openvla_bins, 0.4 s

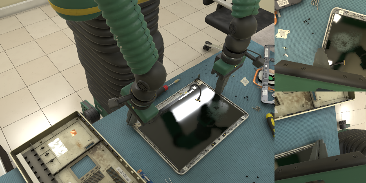R -18 92 767, -18 49 85, -61 -74 29, 1. L 297 -7 877, -1 67 74, -77 47 -44, 0. Camera 659, 1 -67 -74

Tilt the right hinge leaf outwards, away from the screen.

128 128 128 128 128 128 46 128 128 128 128 128 128 1
